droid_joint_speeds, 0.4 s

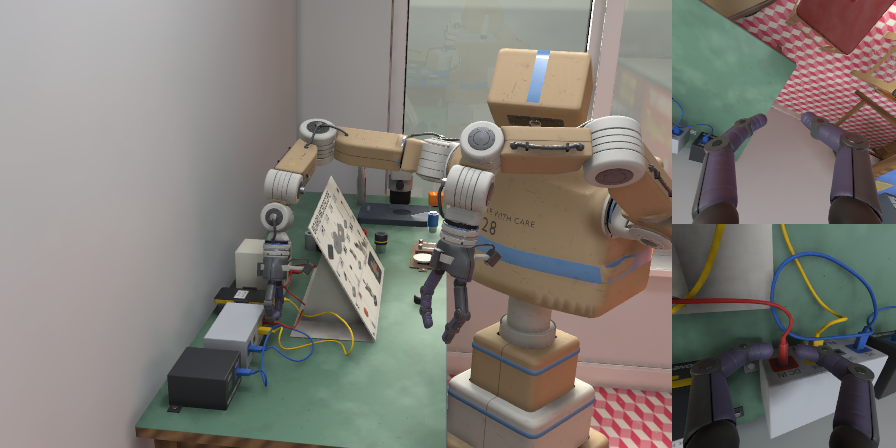R joints 107 52 -120 92 -50 9 90, 479 -342 36, 24 25 -94, 70 62 34, 22, tips 0 -20 130, 0 19 130. L joints 130 8 -119 73 -72 34 49, 501 157 231, 17 -4 -98, 26 97 0, 40, tips 0 28 146, 0 -28 147. Torso joints 401. Base. Camera 1339 878 785, -61 -72 -33, -76 65 1

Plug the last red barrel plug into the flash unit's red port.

[0.20, 0.04, 0.05, 0.03, -0.23, 0.10, -0.01, 0.82, 0.000, 0.000, 0.000, 0.000, 0.000, 0.000, 0.00, 0.00, 0.00, 0.00, 0.00, 0.00, 0.00, 0.68, 0.000, 0.000, 0.000, 0.000, 0.000, 0.000, 0.000, 0.000, 0.000, 0.000]
